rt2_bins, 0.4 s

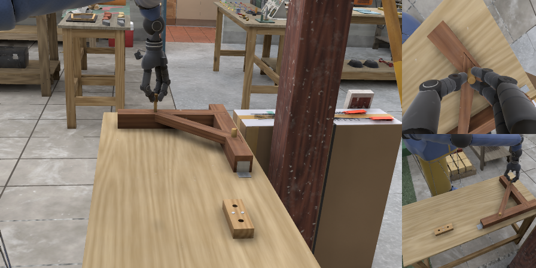R 764 272 121, 4 2 -100, 88 48 4, 4, tips 0 -14 175, 15 13 177, -15 13 177. Base. Camera 134 -1279 644, 44 82 -37, 89 -45 6

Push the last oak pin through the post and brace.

0 127 128 108 128 128 128 255 128 128 128 128 128 128 128 128 128 128 128 128
